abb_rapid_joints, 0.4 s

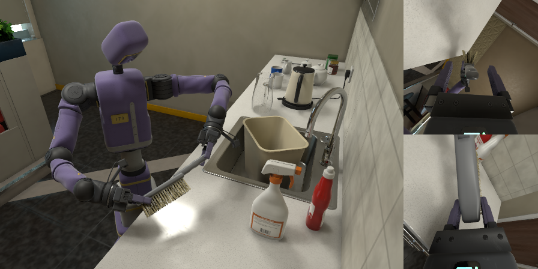R joints 50 25 -42 72 -74 47 -120, 484 1 114, 34 90 -26, 60 0 80, 36. L joints 99 84 -102 117 -82 24 99, 410 211 168, 68 -52 -51, 60 0 80, 68. Torso joints 418. Camera 1081 -52 701, -80 30 -52, 35 94 0
T_ROB_R: MoveAbsJ [50.3,24.6,-42.3,72.1,-73.9,47.4,-119.9], vmax, fine, tool0;
T_ROB_R: g_MoveTo 35.8;
T_ROB_L: MoveAbsJ [98.5,84.3,-102.4,116.6,-82.1,24.4,99.1], vmax, fine, tool0;
T_ROB_L: g_MoveTo 68.0;
Set_torso [418.1];

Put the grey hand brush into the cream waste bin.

T_ROB_R: MoveAbsJ [50.2,24.6,-42.1,72.0,-73.6,47.5,-120.1], vmax, fine, tool0;
T_ROB_R: g_MoveTo 0.1;
T_ROB_L: MoveAbsJ [98.5,84.2,-102.5,116.6,-82.6,24.3,99.8], vmax, fine, tool0;
T_ROB_L: g_MoveTo 28.0;
